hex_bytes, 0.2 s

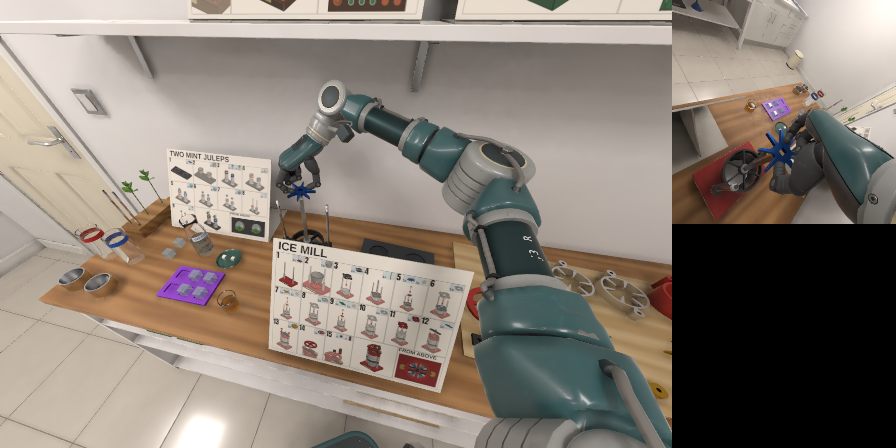R -94 333 473, -2 100 -3, -95 -3 -31, 19, tips 17 21 108, 18 66 111, 6 45 63, -10 43 56, -22 42 51. Base. Head -17 43. Camera 633, 0 69 73, 100 0 0

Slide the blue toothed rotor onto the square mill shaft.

8077FA8357F98057E9F41800800800800800800800800800800800800800800800800800800800800
